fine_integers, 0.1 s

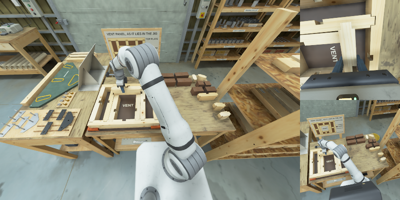R 581 342 125, 0 0 -100, 100 0 0, 37. Base. Head -2 52. Camera -1 148 718, 62 -2 -79, -4 -100 0
58082,34186,12539,-22241,-22166,23,3720,0,0,0,-366,9074

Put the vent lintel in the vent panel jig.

58099,34195,12110,-22256,-22181,23,2596,-6,0,0,-362,9048
